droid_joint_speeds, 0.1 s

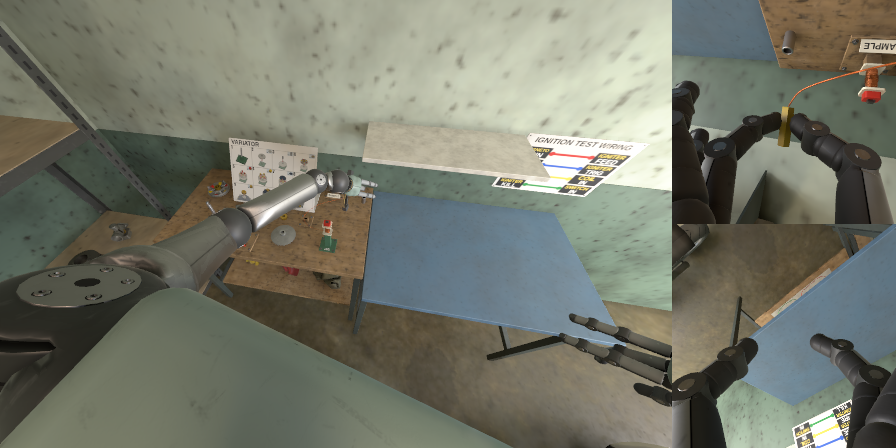R joints 14 126 -31 138 -43 9 62, 349 -420 1185, 20 9 -98, 35 92 15, 46, tips 0 -32 145, 23 103 129, 0 31 147, -23 103 129. L joints 44 28 -48 65 -25 -36 -17, 797 222 1005, 72 -8 -69, -1 99 -12, 3, tips 0 13 143, 23 -77 146, 0 -7 146, -23 -77 145. Torso joints 932. Base. Head 23 52. Camera 124 28 1651, 56 24 -79, 39 -92 0

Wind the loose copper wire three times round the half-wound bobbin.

[-0.01, 0.00, 0.00, -0.01, 0.00, 0.00, 0.00, 0.64, 0.000, 0.000, 0.000, 0.000, 0.000, 0.000, 0.000, 0.000, 0.000, 0.000, 0.000, 0.000, 0.08, -0.48, -0.14, -0.35, 0.24, 0.12, -0.08, 1.00, 0.000, 0.000, 0.000, 0.000, 0.000, 0.000, 0.000, 0.000, 0.000, 0.000, 0.000, 0.000, 0.000, 0.000, 0.000, 0.00, 0.00, 0.00]
